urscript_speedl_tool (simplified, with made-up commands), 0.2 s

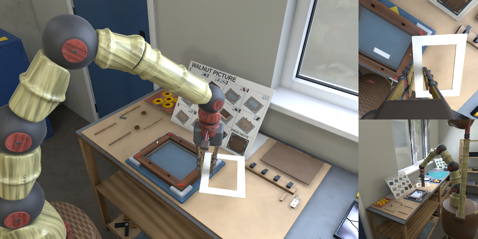R 82 714 707, -1 100 -1, 98 1 -18, 25. Camera 1597, -1 58 81, 100 2 0

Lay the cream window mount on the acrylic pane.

speedl(in_tool([0.067, -0.239, 0.002, 0.03, -0.04, -1.47]), a=5)
rq_move(221)
